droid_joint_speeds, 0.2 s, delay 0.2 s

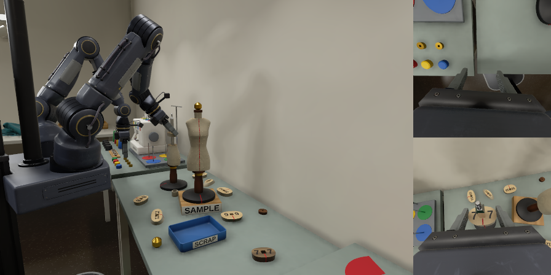R joints 1 33 32 119 -92 62 116, 487 -144 262, 57 -29 -77, -45 -89 0, 63. L joints -36 44 -30 117 1 27 -14, 393 129 133, 0 0 -100, -43 -90 0, 67. Torso joints 528. Base. Camera -250 -1009 429, 73 66 -17, 67 -75 0

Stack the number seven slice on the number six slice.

[-0.01, 0.15, -0.08, 0.02, -0.18, 0.00, 0.18, 0.45, 0.00, 0.00, 0.00, 0.00, 0.00, 0.00, 0.00, 0.39, 0.000, 0.000, 0.000, 0.00]
